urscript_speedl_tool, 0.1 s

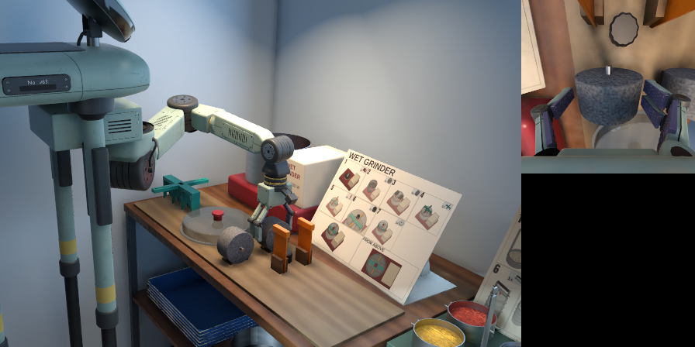R 61 662 1415, -1 100 0, -80 -1 -60, 106. Base. Camera 1479, 1 33 95, 100 -4 0

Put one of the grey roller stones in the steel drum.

speedl(in_tool([0.000, 0.000, 0.000, 0.00, 0.00, 0.00]), a=5)
rq_move(30)
set_base([0.000, 0.000, 0.00])
